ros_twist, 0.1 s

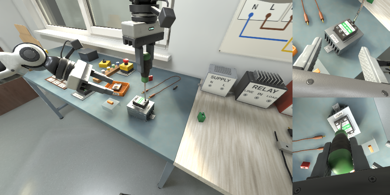R 442 48 243, 0 0 -100, -78 63 0, 29. L 430 181 164, 28 -76 -59, -94 -35 0, 64. Base. Head 6 42. Camera 123 9 397, 74 8 -67, 11 -99 0

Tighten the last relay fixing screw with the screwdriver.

right_twist: {linear: {x: 0.003, y: 0.008, z: 0.000}, angular: {x: -0.03, y: 0.01, z: -2.18}}
right_gripper: {position: 0.019}
left_twist: {linear: {x: 0.000, y: 0.000, z: 0.000}, angular: {x: 0.00, y: 0.00, z: 0.00}}
left_gripper: {position: 0.064}
cmd_vel: {linear: {x: 0.000, y: 0.000}, angular: {z: 0.00}}
head: {pan: 0.00, tilt: 0.00}
